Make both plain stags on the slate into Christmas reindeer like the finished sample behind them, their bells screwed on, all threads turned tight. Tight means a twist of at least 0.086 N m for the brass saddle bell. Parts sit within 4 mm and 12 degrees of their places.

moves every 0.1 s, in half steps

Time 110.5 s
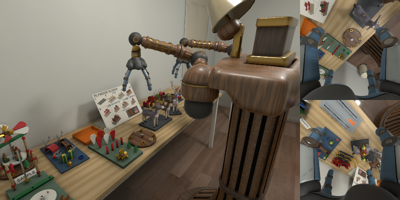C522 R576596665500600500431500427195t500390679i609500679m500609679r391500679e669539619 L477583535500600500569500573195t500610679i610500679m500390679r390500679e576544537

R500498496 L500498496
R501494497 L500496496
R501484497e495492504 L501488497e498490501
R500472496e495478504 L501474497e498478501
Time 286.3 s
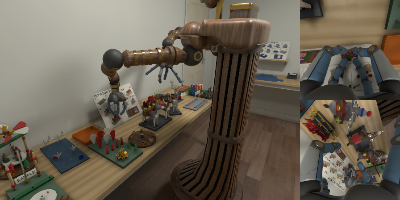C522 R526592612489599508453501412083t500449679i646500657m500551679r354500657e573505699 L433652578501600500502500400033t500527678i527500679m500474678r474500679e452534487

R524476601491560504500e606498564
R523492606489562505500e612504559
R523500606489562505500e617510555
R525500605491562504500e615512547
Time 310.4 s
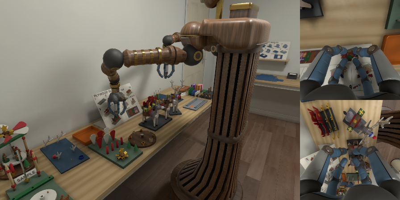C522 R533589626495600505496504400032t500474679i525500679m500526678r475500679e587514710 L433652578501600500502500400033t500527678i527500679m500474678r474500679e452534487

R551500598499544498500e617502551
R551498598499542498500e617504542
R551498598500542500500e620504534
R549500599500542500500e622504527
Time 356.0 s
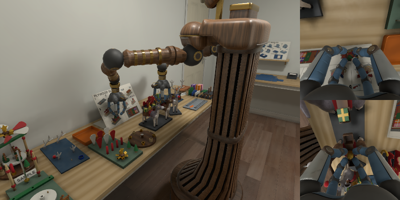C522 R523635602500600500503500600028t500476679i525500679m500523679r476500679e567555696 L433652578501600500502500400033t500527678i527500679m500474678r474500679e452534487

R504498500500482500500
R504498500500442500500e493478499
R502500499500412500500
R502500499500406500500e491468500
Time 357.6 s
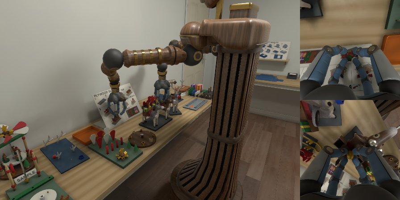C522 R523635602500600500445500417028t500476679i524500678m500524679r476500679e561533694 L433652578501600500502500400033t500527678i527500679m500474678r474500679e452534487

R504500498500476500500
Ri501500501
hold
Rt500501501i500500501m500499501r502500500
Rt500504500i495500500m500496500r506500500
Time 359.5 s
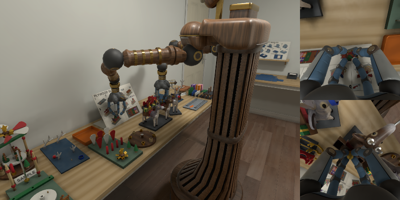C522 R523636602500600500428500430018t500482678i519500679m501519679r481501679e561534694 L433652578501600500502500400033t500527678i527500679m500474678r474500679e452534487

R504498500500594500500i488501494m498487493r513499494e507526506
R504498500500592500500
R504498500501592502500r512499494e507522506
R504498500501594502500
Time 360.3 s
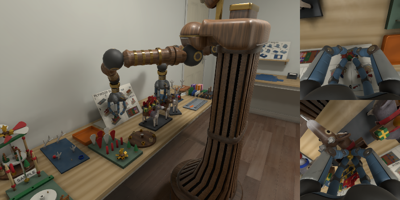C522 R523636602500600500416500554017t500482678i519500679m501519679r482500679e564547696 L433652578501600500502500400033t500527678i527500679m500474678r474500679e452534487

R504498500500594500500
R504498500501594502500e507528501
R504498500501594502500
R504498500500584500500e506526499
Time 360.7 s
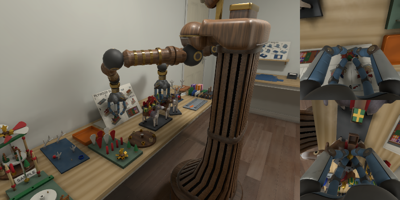C522 R523636602500600500482500598017t500482678i519499679m501518679r482500679e566553696 L433652578501600500502500400033t500527678i527500679m500474678r474500679e452534487

R503498501500548500500i487502493r512498494
hold
hold
Rt500507497i489502494m498490495r511499495
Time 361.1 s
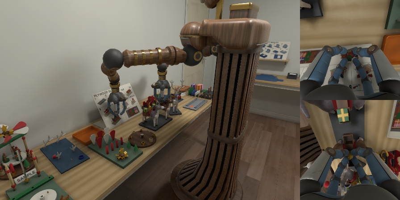C522 R523636602500600500503500600017t500481678i519499679m501518679r482500679e566555696 L433652578501600500502500400033t500527678i527500679m500474678r474500679e452534487

R504498500500500500500t500503499i495501498m499495498r505500498
Rt500499500i501500500m500501500r500500499
Ri501500500r499500500
Rt500498500i501500500m500502500r498500500
Rt500498500i502500500m500502500r498500500
Rt500496500i503500500m500504500r496500500
Rt500497500i503500499
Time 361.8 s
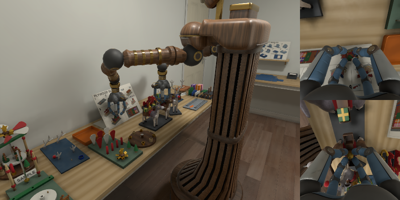C522 R524635602500600500503500600024t500478679i522499679m501521679r479500679e567555696 L433652578501600500502500400033t500527678i527500679m500474678r474500679e452534487

Rt500499500r497500500
Rr498500500
Ri501501500m499501500
Rt500499500
Rt500499500
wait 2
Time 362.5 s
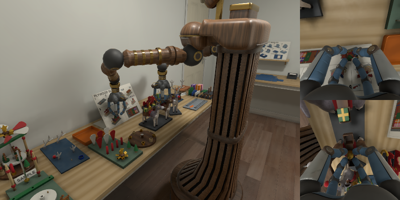C522 R524635602500600500503500600029t500476679i524500679m500524679r476500679e566555696 L433652578501600500502500400033t500527678i527500679m500474678r474500679e452534487

R502500499500470500500
R502500499500430500500e494478501
R503498501500408500500
R504498500500406500500e495468502
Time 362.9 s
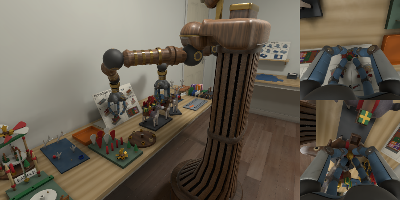C522 R524636602500600500452500588029t500476679i524500679m500524679r476500679e565551696 L433652578501600500502500400033t500527678i527500679m500474678r474500679e452534487

R504498500500406500500
R502498499498406501500e493468499
R506500499498406501500
R504498500500408500500e492470497
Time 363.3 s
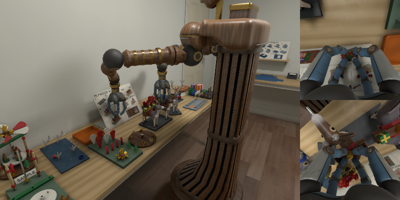C522 R524636602501600500406501535029t500476679i524500679m500524679r476500679e564544696 L433652578501600500502500400033t500527678i527500679m500474678r474500679e452534487

R504498500501408502500
R501498502501406502500e494476496
R503500501500406500500
R502498499500408500500e494476496
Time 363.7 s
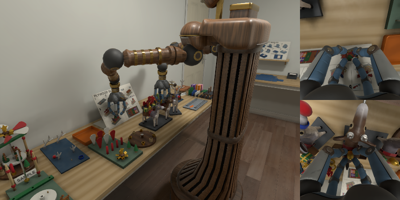C522 R524636602500600500404500473029t500476679i524500679m500524679r476500679e562538695 L433652578501600500502500400033t500527678i527500679m500474678r474500679e452534487

R502498499500408500500
R502498499500406500500e494476496
R504500500500416500500
R504498500500452500500
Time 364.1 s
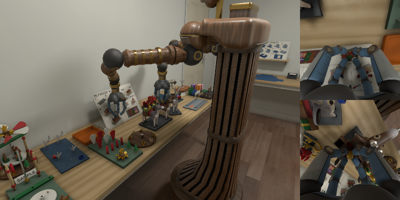C522 R523636602500600500447500415029t500476679i523501678m500524679r476500679e561533694 L433652578501600500502500400033t500527678i527500679m500474678r474500679e452534487

R504498500500484500500
hold
Ri502499501
Rt500503500i498499501m500496500r505500500
Rt500505500i496499501m500495500r506500500
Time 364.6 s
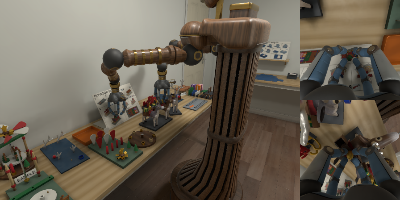C522 R523635602500600500449500414028t500476679i524500679m500524679r476500679e561533694 L433652578501600500502500400033t500527678i527500679m500474678r474500679e452534487

Rt500505500i495500500m500495500r506500499
Rt500505500i494500500m500494500r507500499
Rt500505500i494500500m500494500r502500499
Rt500501499i498500498m500497498r503500498
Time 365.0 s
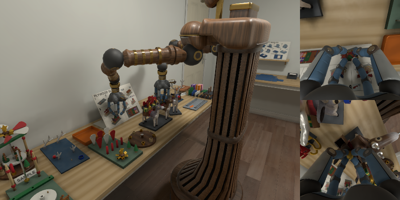C522 R524635602500600500449500414019t500481680i519500680m500519680r480500680e561533694 L433652578501600500502500400033t500527678i527500679m500474678r474500679e452534487

Rt500504497i494500496m500493496r508500496
Rt500507495i490500493m500489493r513500493
Rt500506497i491500496m500491495r510500495
Ri492500496
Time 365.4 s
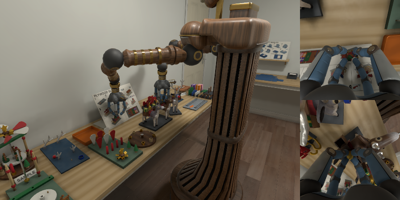C522 R524636602500600500449500414018t500482679i518500679m500519679r481500679e561533694 L433652578501600500502500400033t500527678i527500679m500474678r474500679e452534487

hold
hold
R503498501500510500500
R503498501500544500500e502508504
R503498501500576500500
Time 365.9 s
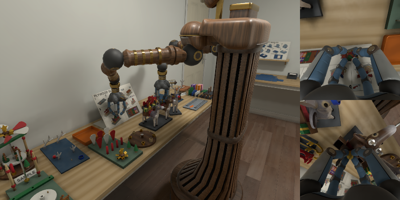C522 R523636602500600500437500423018t500482679i518500679m501519679r481500679e561534694 L433652578501600500502500400033t500527678i527500679m500474678r474500679e452534487

R503498501500590500500i491500495m499490495e503518503
R503498501500594500500t500507496i489501494m499489494r511499494
R504498500500594500500t500508496i488501494m498487494r512499494
R503498501500594500500m498487493e505524502
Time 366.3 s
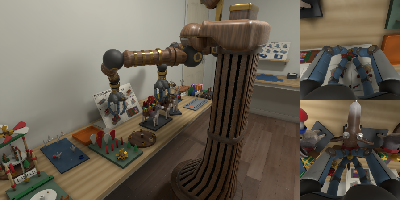C522 R523636602500600500400500491017t500482678i518500679m501519679r481500679e562539695 L433652578501600500502500400033t500527678i527500679m500474678r474500679e453534486

R503498501501592502500
R504500500501592502500i488501493
R504498500500594500500e508530503
R503498501500594500500
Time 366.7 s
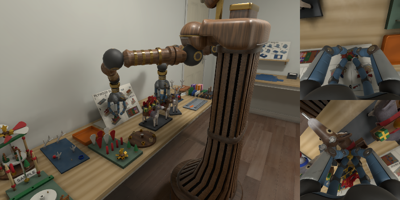C522 R523636602500600500419500559017t500482679i518500679m500518679r482500679e564545696 L433652578501600500502500400033t500527678i527500679m500474678r474500679e452534487

R504498500500592500500e508528503
R504498500500592500500
R504498500500594500500e509534500
R504498500501596502500
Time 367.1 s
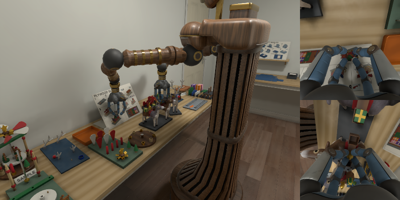C522 R523636602500600500478500598017t500482679i518500679m501518679r482500679e566552696 L433652578501600500502500400033t500527678i527500679m500474678r474500679e452534487

R504498500501576502500e506524499
R504498500500536500500
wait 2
Rt500506497i491501496m498491496r509499496
Rt500502499i497500499m499497499r503500499
Rt500499500i501500500m500501500r499500500
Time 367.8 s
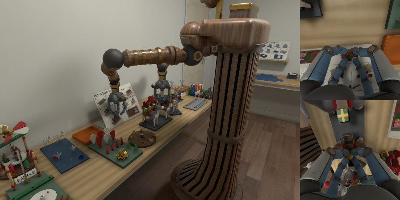C522 R523636602500600500504500600018t500481679i519500679m501519679r481500679e567555696 L433652578501600500502500400033t500527678i527500679m500474678r474500679e452534487

Rt500499500m500501500r499500500
Rt500498499i502500499m500502499r498500499
Rt500498499i502500499m500502499r497500499
Rt500496500i504500500m500504500r496500500
Ri503500500
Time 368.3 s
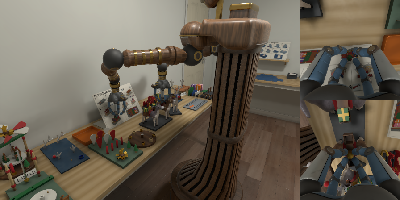C522 R524636602500600500503500600026t500477679i523499679m501522679r478500679e567555696 L433652578501600500502500400033t500527678i527500679m500474678r474500679e452534487

Rr497500500
hold
Rm499501500r499500500
hold
R503500501500494500500i500501500
R503500501500458500500
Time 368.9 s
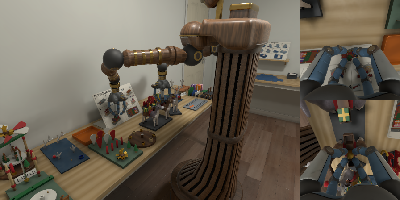C522 R524636602500600500501500600029t500476679i524500679m500524679r475500679e567555696 L433652578501600500502500400033t500527678i527500679m500474678r474500679e452534487

R502498499500422500500e491472500
R502498499500408500500
R504498500500406500500e490464498
R504498500500406500500
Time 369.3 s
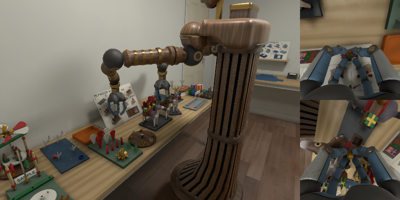C522 R524636602500600500448500585029t500476679i524500679m500525679r475500679e564548696 L433652578501600500502500400033t500527678i527500679m500474678r474500679e452534487

R504498500500406500500e493470499
R504500500498406501500
R504500500500406500500e496476500
R504498500500408500500
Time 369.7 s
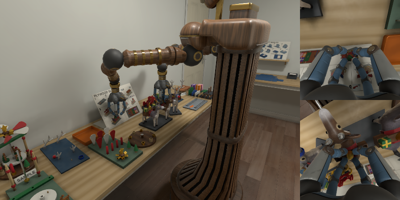C522 R524636602500600500402500521029t500476679i524500679m500525679r475500679e563542695 L433652578501600500502500400033t500527678i527500679m500474678r474500679e452534487

R503498501500408500500e494474496
R502500499500406500500
R502498499500406500500e491472495
R503498501500408500500
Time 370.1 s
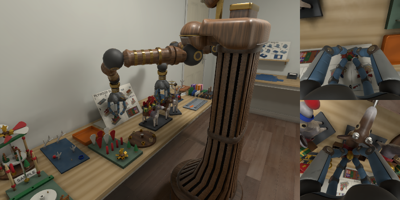C522 R524636602500600500413500451029t500476679i524500679m500525679r475500679e561536694 L433652578501600500502500400033t500527678i527500679m500474678r474500679e452534487

R503498501500408500500e494480496
R503498501500424500500
R504500500500462500500
hold
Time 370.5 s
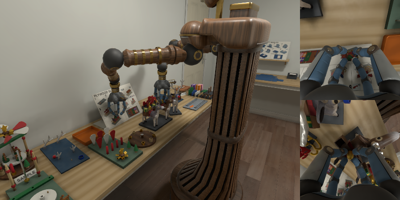C522 R524636602500600500449500414029t500476679i523501678m500525679r475500679e561533694 L433652578501600500502500400033t500527678i527500679m500474678r474500679e452534487

hold
Ri501499501
Rt500505500i496499501m500494500r505500500
hold
Rt500505500i494500500m500494500r505500500
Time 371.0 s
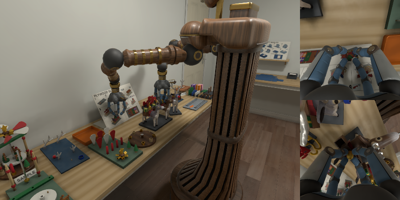C522 R524636602500600500449500414022t500479679i521500680m500521680r478500679e561533694 L433652578501600500502500400033t500527678i527500679m500474678r474500679e452534487

Rt500505500i493500499m500493499r506500500
Rt500501500i493500499m500499499r501500500
Rt500503498i495500497m500494497r505500497
Rt500506496i491500494m500489494r509500494
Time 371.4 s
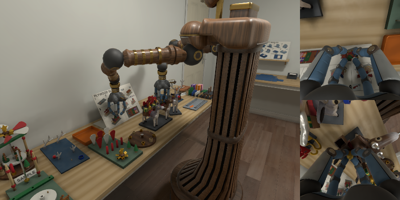C522 R524636602500600500449500414019t500481679i519500680m500520680r480500679e561533694 L433652578501600500502500400033t500527678i527500679m500474678r474500679e452534487

Rt500508495i489500493m500487493r512500493
Rt500506497i491500495m500490495r509500496
Rr508500496
hold
Rm500490495
R503498501500518500500i490501495r509500495
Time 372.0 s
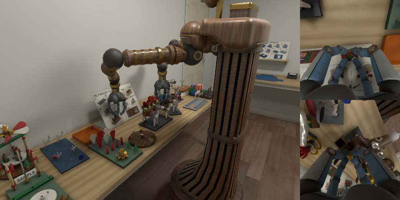C522 R524636602500600500449500414018t500482679i518500679m500519679r481500679e561533694 L433652578501600500502500400033t500527678i527500679m500474678r474500679e452534487

R503498501500554500500t500506497e502512504
R503498501500582500500t500507496i489501494m499489494r510500495
R503498501501592502500i488500493m499487493r511500494e508524507
R503498501501594502500t500508496e507522506
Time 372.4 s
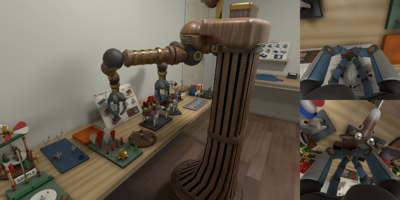C522 R524636602500600500408500461017t500482678i518500679m500519679r482500678e562537694 L433652578501600500502500400033t500527678i527500679m500474678r474500679e452534487

R503498501500594500500i487500493e507524506
R503498501500594500500e507524506
R503498501500594500500
R503500501500592500500e509528505
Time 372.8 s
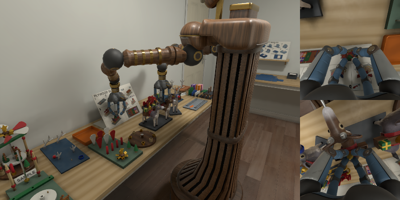C522 R523636602501600500405501532017t500482679i518499679m500518679r482500678e563542695 L433652578501600500502500400033t500527678i527500679m500474678r474500679e452534487

R504498500501592502500
R504500500501594502500e508530503
R503500501500594500500
R503498501500592500500e507528501
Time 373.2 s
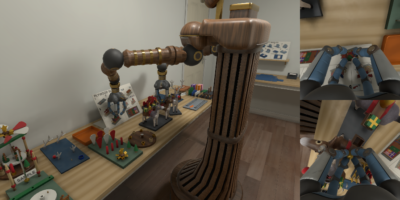C522 R523636602500600500442500582017t500482679i518499679m501518679r482500678e565549696 L433652578501600500502500400033t500527678i527500679m500474678r474500679e452534487

R503498501500594500500
R504500500501594502500i487503493r510499495e509534500
R504500500501564502500
R503500501500526500500i488505493m496489494r509497495
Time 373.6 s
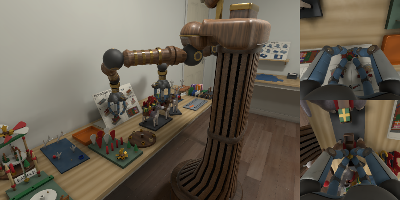C522 R524635602500600500503500600016t500482679i518497679m502518679r482502678e567555696 L433652578501600500502500400033t500527678i527500679m500474678r474500679e452534487

hold
Ri488506494r509495496
Rt500507496i490504495m496491495r508496496
Rt500503498i496502498m498496498r503498498
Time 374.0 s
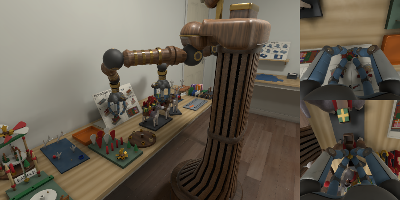C522 R523635602500600500503500600017t500482679i518497679m502518679r482502678e567555696 L433652578501600500502500400033t500527678i527500679m500474678r474500679e452534487

Rt500499500i500499500m500501500r500501500
Rt500499500i501500500m500501500r499500500
Rt500499500i502500500m500502500r498500500
Rt500498500i502501500m500502500r497500500
Rt500496500i504501500m500504500r496500500
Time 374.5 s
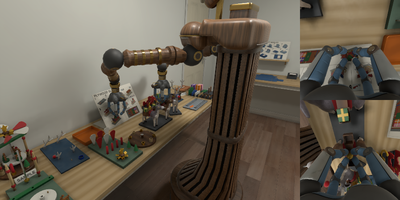C522 R523635602500600500503500600021t500479679i520497679m502520679r480502678e567555696 L433652578501600500502500400033t500527678i527500679m500474678r474500679e452534487

hold
Ri503501500m499503500r499499500
Ri502502500r499499500
Rm498501500r499498500
hold
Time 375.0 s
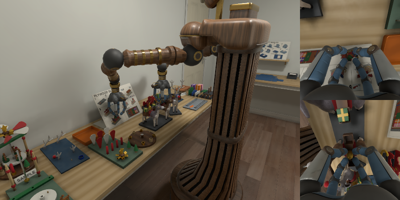C522 R523636602500600500503500600028t500476679i524499679m501524679r476500678e567555696 L433652578501600500502500400033t500527678i527500679m500474678r474500679e452534487

Ri500501500r499499501
Ri500501500
R504500498500496500500
R504500498500466500500e496486502
R503498501500428500500
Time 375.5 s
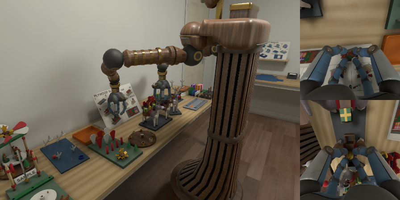C522 R524636602500600500492500600029t500476679i524500679m500524679r476500679e566554696 L433652578501600500502500400033t500527678i527500679m500474678r474500679e452534487

R503498501500408500500e491466500
R504500500500402500500
R504498500500402500500e494468501
R502498499500404500500
